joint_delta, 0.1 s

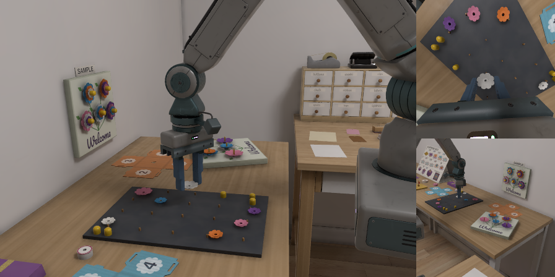R joints -31 35 -15 110 13 37 34, 515 166 864, 1 0 -100, 43 91 1, 38. Torso joints 500. Base. Camera 199 814 1175, 37 -89 -28, -93 -38 -2

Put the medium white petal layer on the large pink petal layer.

R566471505532488495418499 B500500500
